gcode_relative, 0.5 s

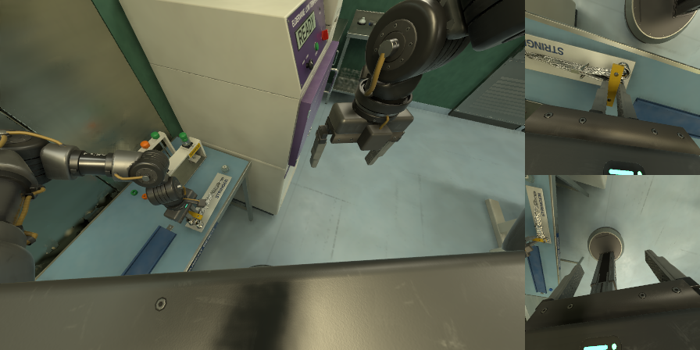R 340 -184 1337, 0 0 -100, 0 -100 0, 110. L 388 258 970, 5 -3 -100, -92 40 -6, 17. Camera 121 -4 1624, 55 -3 -83, -6 -100 0

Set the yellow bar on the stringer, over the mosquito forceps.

T2 G91 G1 X-7.6 Y2.7 Z-1.9 A0.0 B0.0 C0.0 S0.0
